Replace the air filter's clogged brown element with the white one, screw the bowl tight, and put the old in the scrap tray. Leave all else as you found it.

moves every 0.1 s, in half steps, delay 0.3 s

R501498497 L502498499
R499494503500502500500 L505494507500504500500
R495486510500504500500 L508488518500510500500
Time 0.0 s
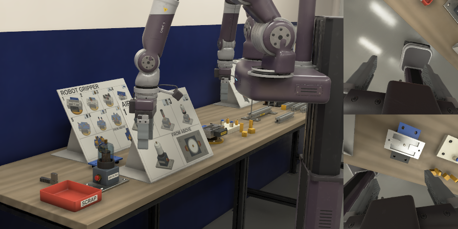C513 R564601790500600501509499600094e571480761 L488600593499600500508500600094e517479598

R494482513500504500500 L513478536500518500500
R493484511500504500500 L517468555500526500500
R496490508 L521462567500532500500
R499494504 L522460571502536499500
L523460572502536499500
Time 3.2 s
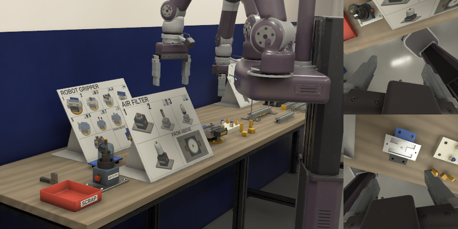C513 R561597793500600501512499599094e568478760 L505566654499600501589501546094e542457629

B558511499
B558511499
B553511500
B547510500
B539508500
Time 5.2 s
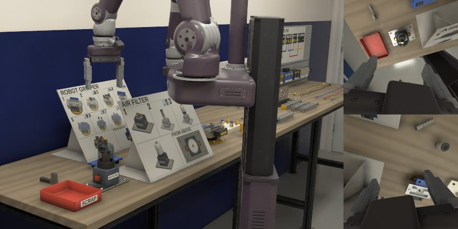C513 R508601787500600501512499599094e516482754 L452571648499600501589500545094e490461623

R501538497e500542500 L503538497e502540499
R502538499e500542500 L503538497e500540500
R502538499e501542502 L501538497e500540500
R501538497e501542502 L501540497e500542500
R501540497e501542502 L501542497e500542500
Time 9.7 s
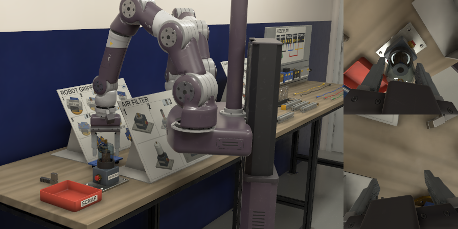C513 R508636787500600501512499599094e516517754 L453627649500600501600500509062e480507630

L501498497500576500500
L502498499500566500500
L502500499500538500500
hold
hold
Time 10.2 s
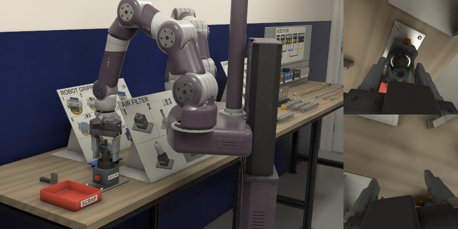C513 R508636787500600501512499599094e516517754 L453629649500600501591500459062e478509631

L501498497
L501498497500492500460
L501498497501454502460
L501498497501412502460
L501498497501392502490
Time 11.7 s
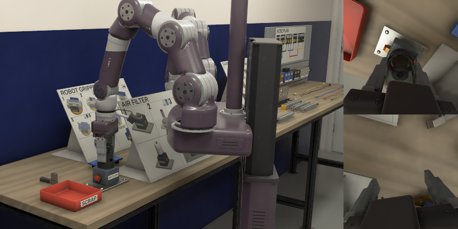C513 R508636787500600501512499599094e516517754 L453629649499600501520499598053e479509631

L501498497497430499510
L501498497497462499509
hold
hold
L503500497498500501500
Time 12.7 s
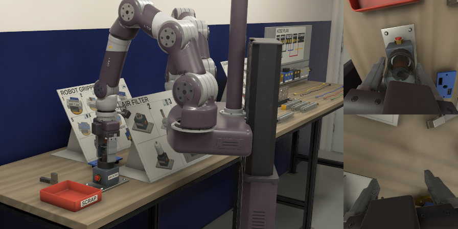C513 R508636787500600501512499599094e516517754 L453629649499600499440500580062e479509632

R490496489500500500460 L502498499502594499500
R486496484 L500500500500608500500
R481494477 L500500500500610500500
R467492465 L501498497500610500500
R451488451500498500500 L501498497502610499500
R440486436 L501500497502610499500
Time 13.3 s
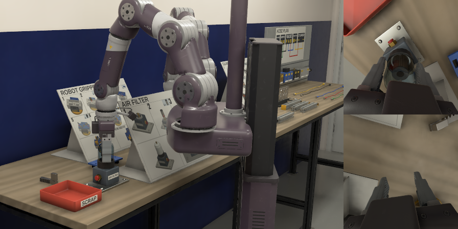C513 R506636785500600501512499599054e515517753 L453629649499600500492500600062e479509632

R430484427500498500500 L501500497500612500500
R429482423 L501498497500610500500
R430482423499498503500 L502498499500610500500
R431482425499498503500 L502498499500610500500
R433480424498496501500 L504498499500610500500
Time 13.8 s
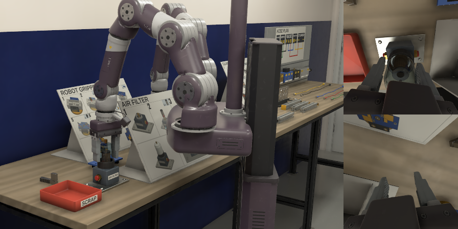C513 R492633771501600501511499599054e505512744 L453629649499600501582500557062e479509631

R432478422 L503498497502610499500
R432478420 L501498497502610499500
R432478420499498503500 L501498497500612500500
R432478420 L502500499500610500500
R434478419498498501500 L502500499500610500500
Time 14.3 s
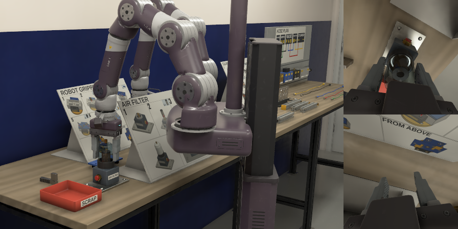C513 R473628751501600501509499600054e494508730 L453629649500600501591500458062e479509631

R432478420498498501500 L503498497502610499500
R432478422498498501500 L503498497502606499500
R432478420 L501498497500588500485
R432478420499498503500 L502498499500512500500
R433478424 L502498499500432500500
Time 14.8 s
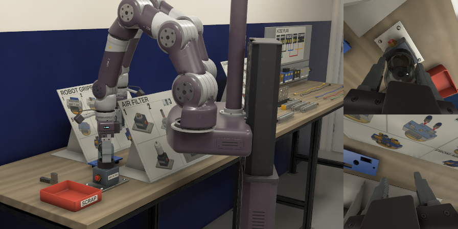C513 R454623730501600502507498600054e486505715 L453629649501600500510500400062e479510631

R434478428498498501500 L501498497501396502500
R441482434 L502498499501390502500
R454486448498498501500 L502498499500388500494
R471490466 L502498499500390500500
R487494481 L502498499500392500500
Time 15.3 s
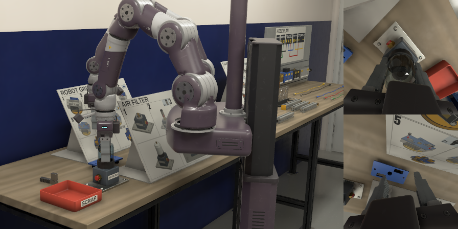C513 R435617709501600502506498600054e479506702 L453629649501600500518500402052e479510631

L502498499498392501500
L502498499498390501500
L501498497498390501500
L501498497498390501500
Re498502501 L499498498498390501500e493498505
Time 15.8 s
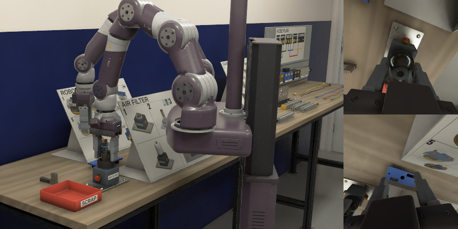C513 R428615701501600501505499600054e476508698 L453629649500600501594500466052e479509631

L499498498498392501500
L499498498498390501500
L499498498498390501500
L499500498498390501500
L499500498498390501500
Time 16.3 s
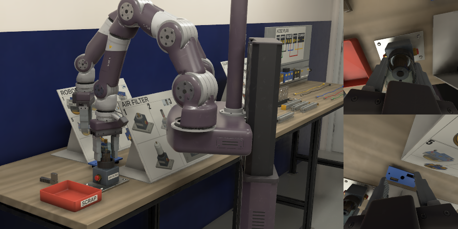C513 R428615701501600501505499600054e476508698 L453629649499600501576500565052e479509631

L499500498498392501500
L501500497498394501500
L501500497498406501510
L501500497498442501500
L501500497497480499500
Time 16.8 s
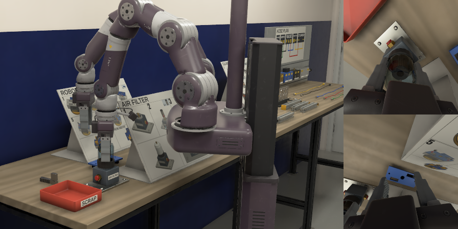C513 R428615701500600501505499600054e476508698 L453629649499600501482499598052e479509632

hold
hold
hold
hold
L502498499500546500500
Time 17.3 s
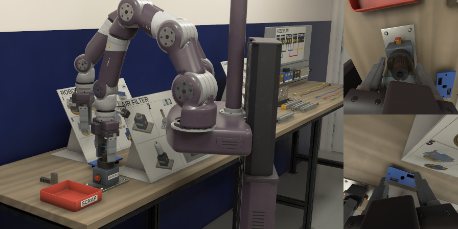C513 R428615701501600501505499600054e476508698 L453629649500600499440500580062e479509632

L502498499500594500500
L502498499502610499500
L503498501502610499500
L502498499500608500500
L502498499500610500500
L502498499502610499500
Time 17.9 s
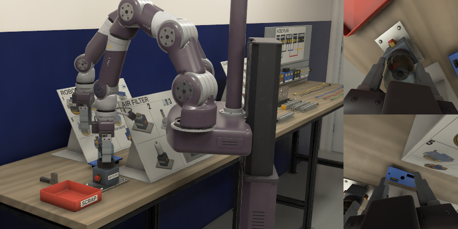C513 R428615701501600501505499600054e477508698 L453629649499600500502500600062e479509632

L502498499502610499500
L502500499500610500500
L502500499500610500500
L502498499500610500500
L502498499500610500500
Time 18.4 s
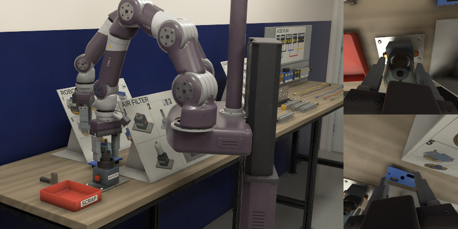C513 R428615701501600501505499600054e477508698 L453629649500600501582500558062e479509631

L502498499502608499500
L502498499502610499500
L501498497500610500500
L502500499500610500500
L502500499502610499500
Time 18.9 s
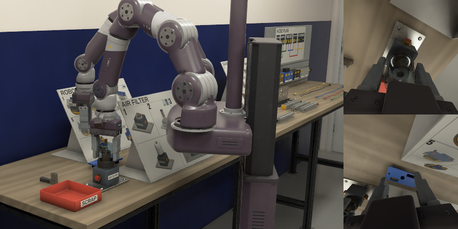C513 R428615701501600501505499600054e477508698 L453629649501600501591500458062e479509631

L502498499502610499500
L501498497502608499500
L501498497500586500485
L502498499501510502500
L502498499501432502500
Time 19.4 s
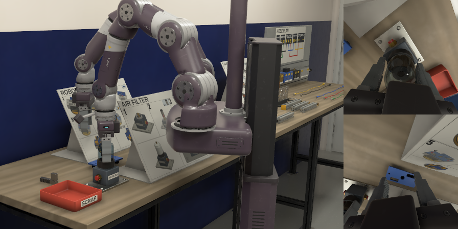C513 R428615701501600501505499600054e477508698 L453629649502600500499500400062e479510631

L502498499501396502500
L502498499501390502500
L503498501498390501493
L503498501498390501504
L503498501498390501500
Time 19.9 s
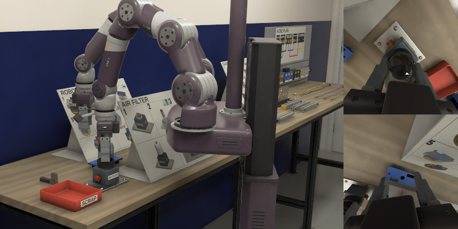C513 R428615701501600501505499600054e477508698 L453629649501600500519500402053e479509631

L503498501498390501500
L503498501498392501500
L501498502498392501500
L501498502498392501500
L500498500497390499500
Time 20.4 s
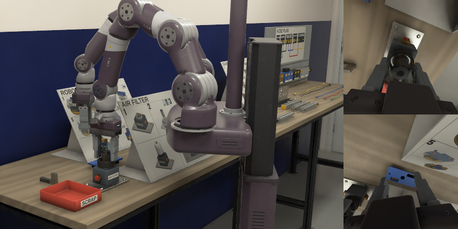C513 R428615701501600501505499600054e477508698 L453629649500600502595500468053e479509631

L500498500497390499500
L500498500497390499500
L500498500497390499500
L500498500497392499500
L500498500497392499500
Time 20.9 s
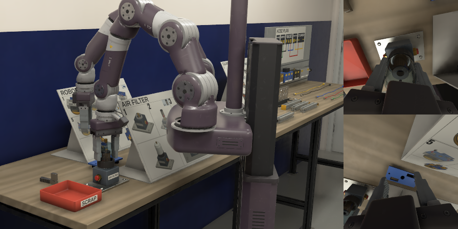C513 R428615701500600501505499600054e476508698 L453629649499600502576500565053e479509631

L500498500497390499500
L500498500497394499500
L499498498497406499510
L499498498497442499509
L502500499497480499500
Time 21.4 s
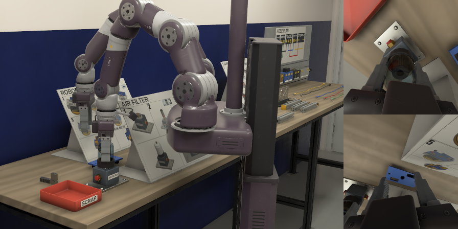C513 R428615701500600501505499600054e476508698 L454629649499600500472499596053e480509631

hold
hold
hold
hold
hold
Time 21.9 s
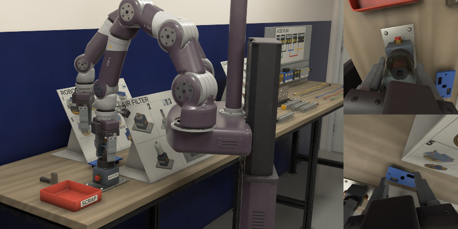C513 R428615701501600501505499600054e477508698 L453629649500600499440501580062e479509632

L501498497502546499500
L502498499502592499500
R502498499 L502498499500608500500
L502498499500612500500
L502498499502608499500
L502498499502610499500
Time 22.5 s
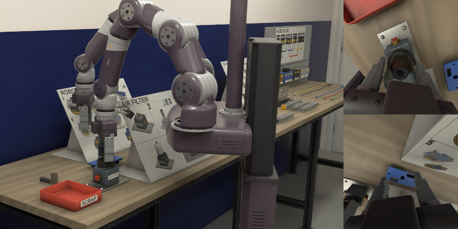C513 R428615701501600501505499600054e476508698 L453629649500600500470500596062e479509631

L502500499500610500500
L502500499500610500500
L502498499500610500500
L502498499502608499500
L502498499502610499500
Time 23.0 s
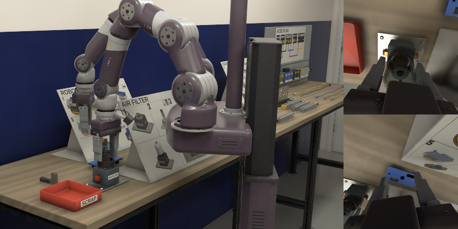C513 R428615701501600501505499600054e476508698 L453629649499600500568500573062e479509631

L501498497500610500500
L502498499500610500500
L502500499500610500500
L502500499502610499500
L502498499502610499500
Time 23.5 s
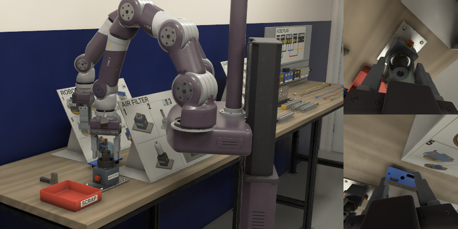C513 R428615701501600501505499600054e477508698 L453629649500600501595500467062e479509631

L503498497500608500500
L503498497500608500500
L502498499502606499500
L502498499502588499485
L502500499500514500500
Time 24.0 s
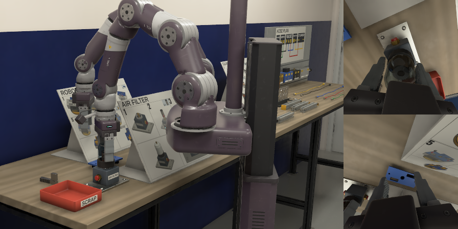C513 R428615701501600501505499600054e477508698 L453629649501600500520500402062e479509631

L502500499501434502500
L502498499501396502500
L502498499498388501500
L502498499498388501493
L502498499498390501504
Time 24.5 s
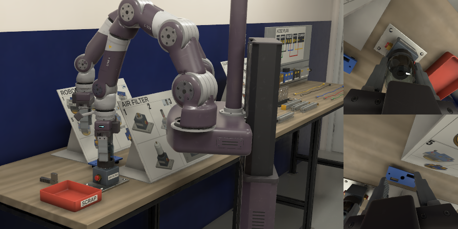C513 R428615701501600501505499600054e476508698 L453629649501600500497500400053e479509631

L502500499498390501500
L502500499498392501500
L502500499498390501500
Re500504500 L502500499498390501500e494498506
L502500499498392501500
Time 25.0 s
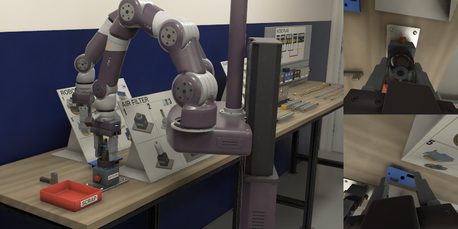C513 R428615701500600501505499600054e476508698 L453628649501600502585500448053e479509631

L502500499498390501500
L502500499498392501500
L502500499498390501500
L500500500497390499500
L500500500497392499500
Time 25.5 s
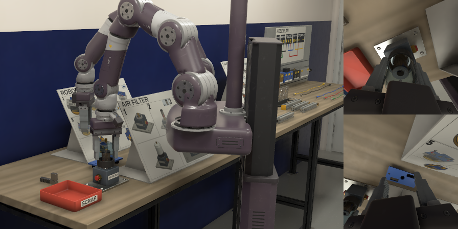C513 R428615701500600501505499600054e477509698 L453628649499600501582500557053e479508631

L500500500498390501500
L500500500498390501500
L500500500498394501500
L500500500498406501510
L500500500497442499509
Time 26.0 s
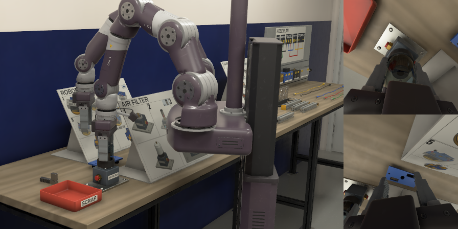C513 R428615701500600501505499600054e477509698 L453628649499600501503499600053e479508631

hold
hold
hold
L503498497
hold
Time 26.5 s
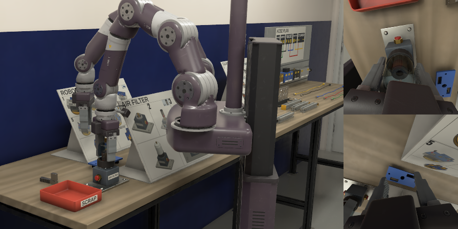C513 R428615701501600501505499600054e477509698 L453629649500600499440500580062e479509632

hold
hold
L502498499500546500500
L503498501500592500500
L503498501502608499500
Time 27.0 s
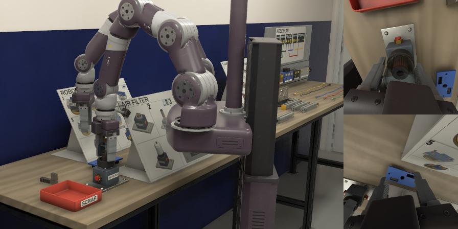C513 R428615701501600501505499600054e477509698 L453628649500600499441501581062e479509632

L502498499502610499500
L501498497502610499500
L502500499500608500500
L502500499500610500500
L502498499500610500500
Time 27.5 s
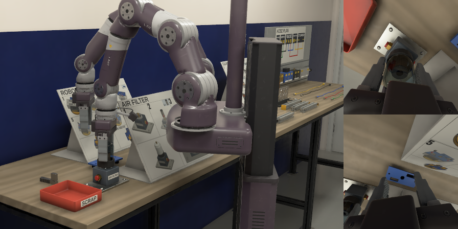C513 R428615701501600501505499600054e477508698 L453628649499600500523500597062e479509632

L502498499500610500500
L502498499502610499500
L502498499502610499500
L501498497500608500500
L502500499500608500500
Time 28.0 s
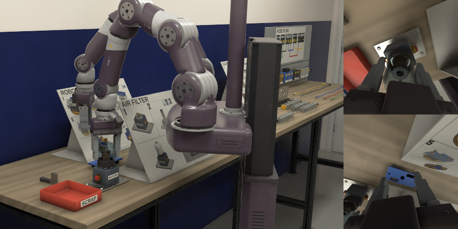C513 R428615701501600501505499600054e477508698 L453628649500600501598500519062e479509631

L502500499500610500500
L502498499500610500500
L502498499502610499500
L502498499502608499500
L503498497502608499500
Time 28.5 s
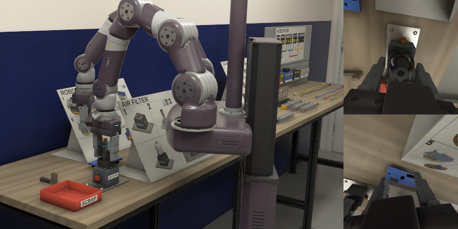C513 R428615701501600501505499600054e477508698 L453628649501600500565500424062e479509631

L501498497500606500500
L502498499500586500485
L502498499500512500500
L502498499501432502500
L501498502501394502500
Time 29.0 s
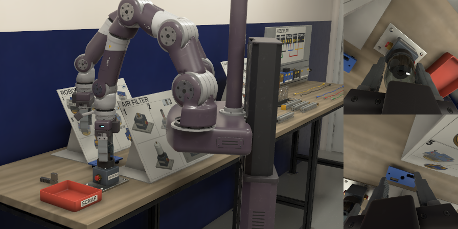C513 R428615701501600501505499600054e477508698 L453628649501600499481500402062e479509631

L501498502501388502500
L500498500499388503493
L500498500499390503504
L500498500498390501500
L500498500498390501500
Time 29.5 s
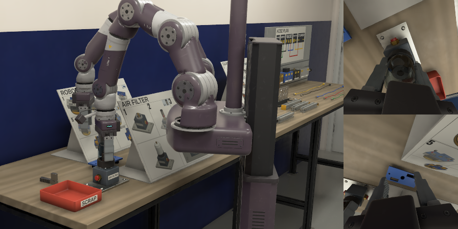C513 R428615701501600501505499600054e477508698 L454628649501600501548500412053e479509631

L500498500498390501500
L500498500498390501500
L502498499496390501500
L502498499497390499500
L502500499497390499500
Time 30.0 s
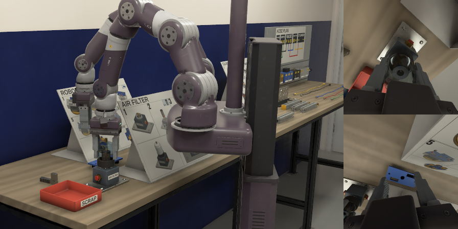C513 R428615701500600501505499600054e477509698 L453628649500600502600500498053e479509631

L502500499497392499500
L502500499497390499500
L502500499497390499500
L502500499497390499500
L502500499497390499500
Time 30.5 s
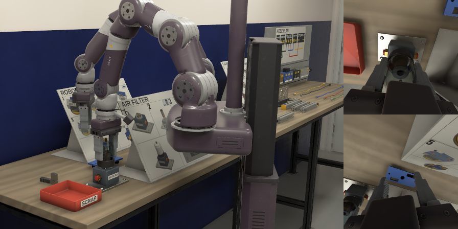C513 R428615701500600501505499600054e477509698 L453628649499600501553500585053e480508631

L502500499497392499500
L502500499497404499510
L502500499497442499509
hold
hold
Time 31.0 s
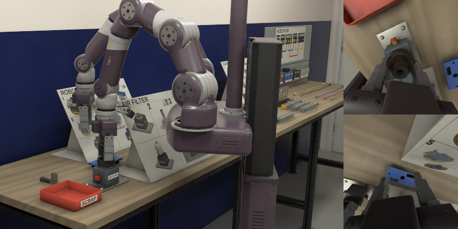C513 R428615701500600501505499600054e477509698 L453628649499600500455499589053e480509631

L504498499500500500500
hold
hold
hold
L502498499500548500500
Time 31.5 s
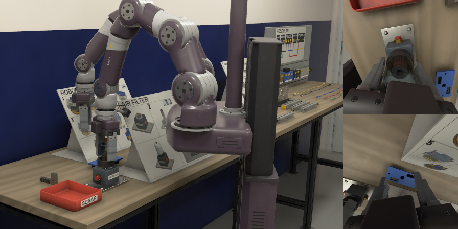C513 R428615701500600501505499600054e477508698 L453628649499600499440500580062e480509632

L502498499500594500500
L501498497500610500500
L501498497502608499500
L500498500502608499500
L500500500500610500500
L502500499500612500500
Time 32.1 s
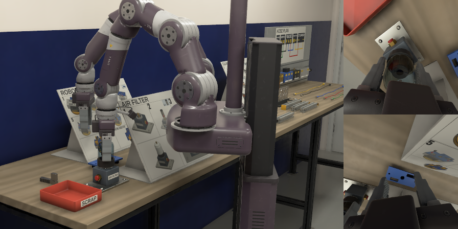C513 R428615701501600501505499600054e477508698 L453628649499600500502500600062e480508631

L502498499500610500500
L502498499500608500500
L502498499500608500500
L502498499500612500500
L502498499500612500500
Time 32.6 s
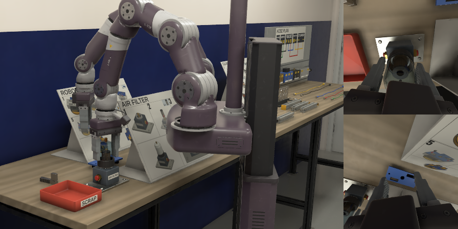C513 R428615701501600501505499600054e477508698 L453628649499600501587500549062e480509631

L502500499500610500500
L504500499502610499500
L504498499502610499500
L501498497500608500500
L501498497500608500500
